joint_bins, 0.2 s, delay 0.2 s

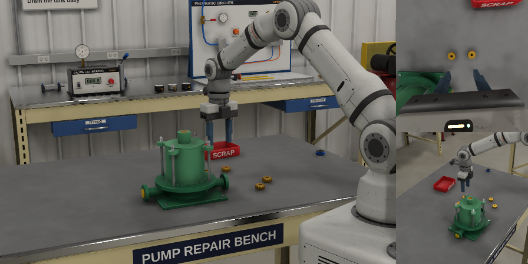R joints 7 45 76 0 60 5, 703 -79 117, 0 -1 -100, -21 -98 1, 54. Torso joints 569. Camera -557 1069 544, 74 -63 -23, -65 -76 -2

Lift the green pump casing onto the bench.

116 114 133 127 136 145 126 128
